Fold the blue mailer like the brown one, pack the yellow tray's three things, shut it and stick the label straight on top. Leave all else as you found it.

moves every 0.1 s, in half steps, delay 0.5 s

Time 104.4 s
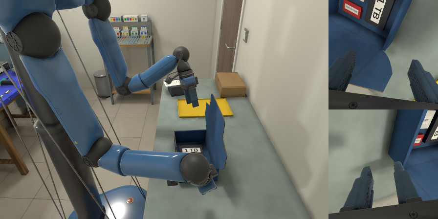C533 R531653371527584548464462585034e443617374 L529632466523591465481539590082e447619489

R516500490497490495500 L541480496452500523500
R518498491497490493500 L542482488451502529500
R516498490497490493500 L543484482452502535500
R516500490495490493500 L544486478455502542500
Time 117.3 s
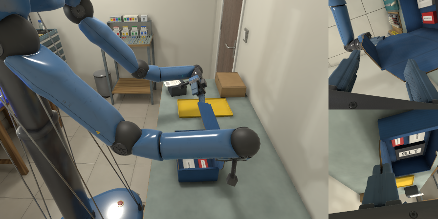C533 R548640386501582557400499504002e469598367 L537629468493520402553584513069e466602502

L513496508537516457500
L513498510536516461500
L513498508536516465500
L513500506533516471500
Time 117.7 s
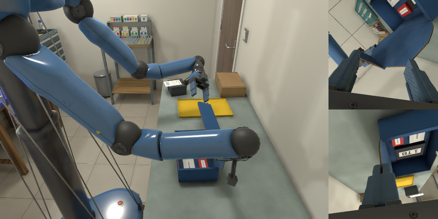C533 R548640386501582557400499504002e469598367 L539629471495543410582553521069e465603501

L512506504530516478500
L509514495524514486500
L509526483518510489500
L506540473511506492500
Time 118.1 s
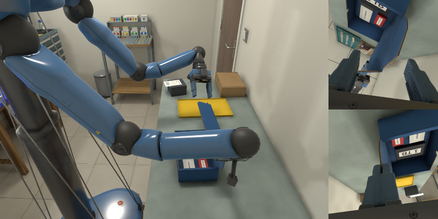C533 R548640386501582557400499504002e469598367 L542628473502566425596519520069e464604499

L504552464
L503544470
L500520486
hold
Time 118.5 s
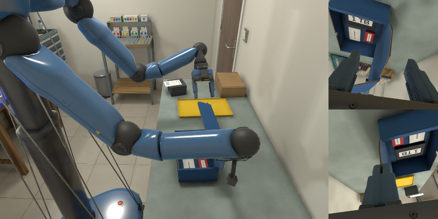C533 R548640386501582557400499504002e469598367 L545631473506580440599500510069e465604495

hold
L500500500500500500460
L500500500500500500460
L500498500500500500460
